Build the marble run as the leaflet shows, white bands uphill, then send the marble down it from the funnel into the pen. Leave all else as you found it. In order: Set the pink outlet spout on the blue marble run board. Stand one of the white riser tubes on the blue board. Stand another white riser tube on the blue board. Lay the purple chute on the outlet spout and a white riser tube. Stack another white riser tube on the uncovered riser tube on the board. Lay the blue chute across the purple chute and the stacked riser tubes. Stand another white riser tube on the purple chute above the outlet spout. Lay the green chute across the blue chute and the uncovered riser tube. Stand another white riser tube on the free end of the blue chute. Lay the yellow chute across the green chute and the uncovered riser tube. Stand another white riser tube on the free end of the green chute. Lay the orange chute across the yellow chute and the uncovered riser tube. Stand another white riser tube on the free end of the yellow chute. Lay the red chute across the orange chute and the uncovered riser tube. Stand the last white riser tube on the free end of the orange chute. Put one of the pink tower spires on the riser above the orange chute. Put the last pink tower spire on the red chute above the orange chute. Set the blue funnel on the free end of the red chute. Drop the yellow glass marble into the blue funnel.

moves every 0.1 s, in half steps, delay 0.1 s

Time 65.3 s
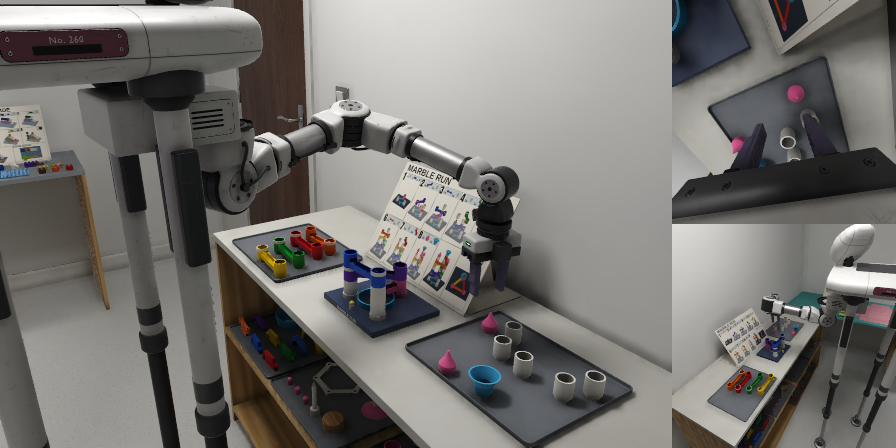C520 R585633508499600500594500535052e511552560

R564556472
R537552484500504498500
R516532495
hold
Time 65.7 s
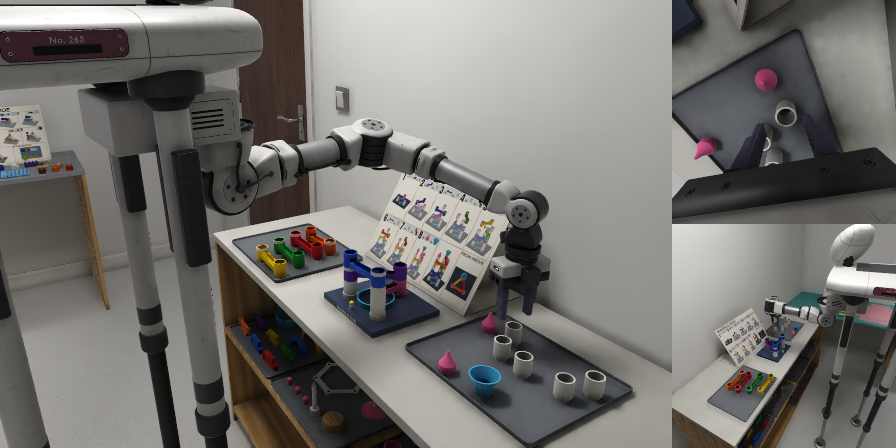C520 R596643503499600500595500531052e522561549

hold
hold
hold
R500514500
R500530500
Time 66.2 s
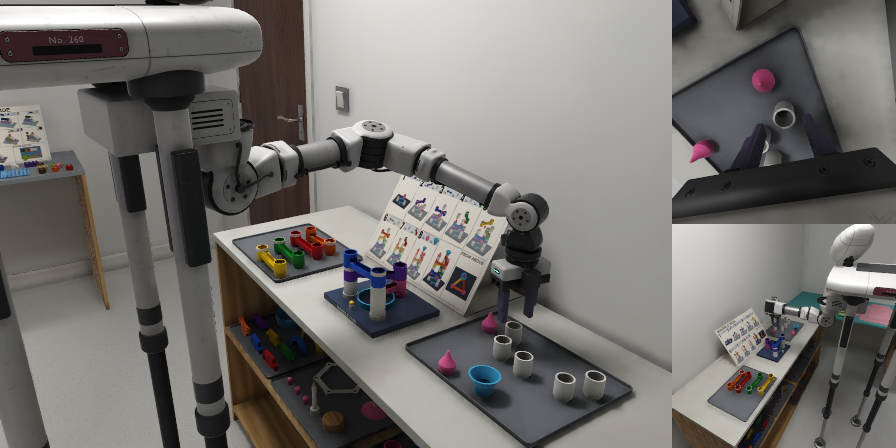C520 R597644503500600500595500531052e522562549

R500538500
R500536502
R500532502
R500530500
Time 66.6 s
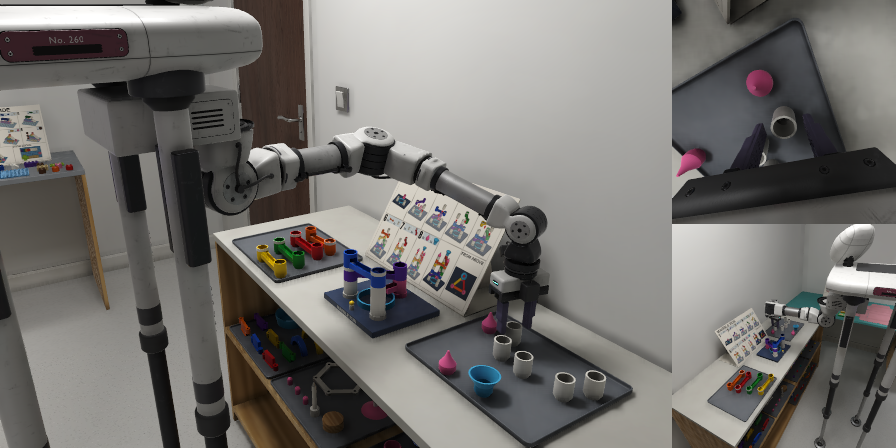C520 R597651503500600500595500531052e523565548

R500518498
R500506500
hold
R500500500500500500477
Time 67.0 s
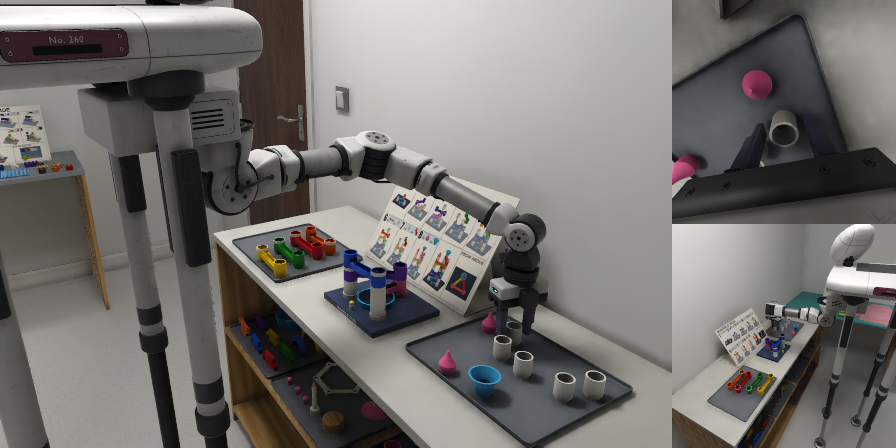C520 R597654503500600500595500531052e523567548

R500500500
hold
hold
hold
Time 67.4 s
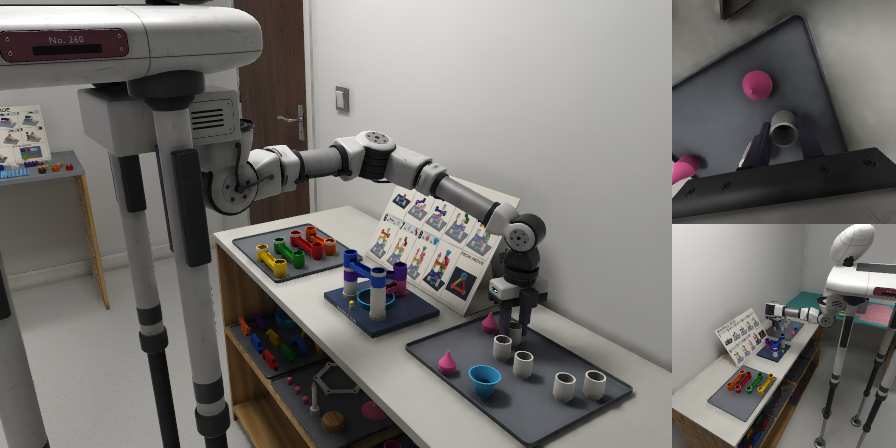C520 R597654503500600500595500531033e523567548

hold
R500500500500500500495
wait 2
R500474500
R498448502
R485426513500498500500
R470422528
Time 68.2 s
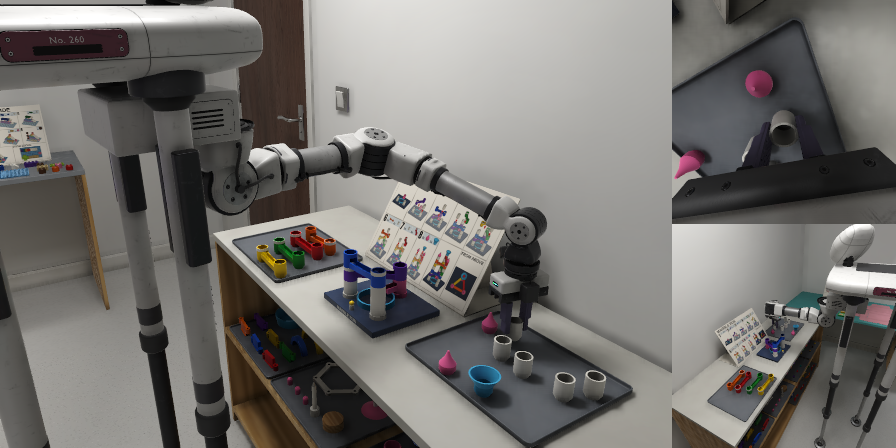C520 R596647503500600500595500531033e521562550

R451428545500496500500
R436442558500494500500
R426456566498492500500
R424464570498492502500
